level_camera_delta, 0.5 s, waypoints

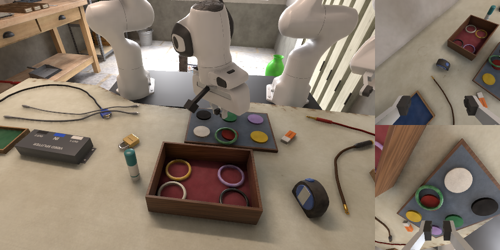R 99 352 495, 19 98 -6, -56 16 82, 16. L 392 196 327, -51 73 -45, -55 13 83, 80. Camera 444, 0 63 78, 100 -1 0

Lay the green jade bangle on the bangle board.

R500562500500501501500 L500500500
